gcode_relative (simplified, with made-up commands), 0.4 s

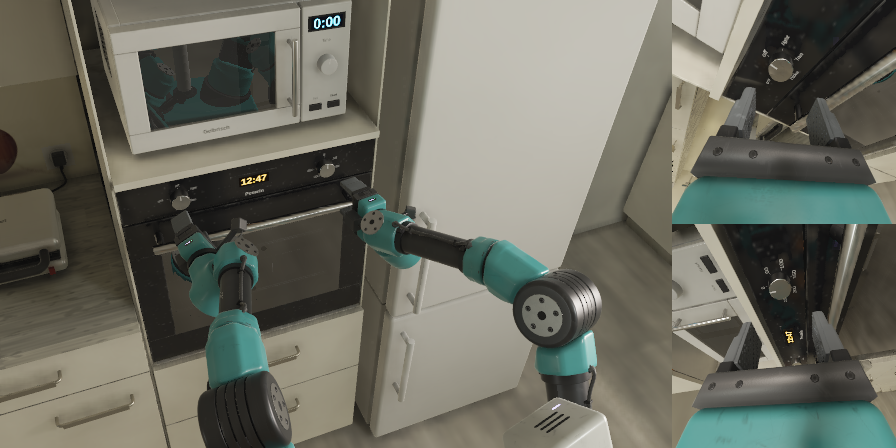R 829 -176 1241, 99 7 -7, -7 0 -100, 64. L 877 171 1233, 100 -4 -3, -5 -45 -89, 64. Camera -184 407 2201, 66 -36 -66, -45 -89 4

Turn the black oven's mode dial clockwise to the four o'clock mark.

T1 G91 G1 X43.6 Y-0.8 Z-5.0 A5.2 B-3.3 C-7.1 S64.0
T2 G91 G1 X20.0 Y-1.2 Z-1.4 A-0.1 B-1.1 C-0.7 S64.0
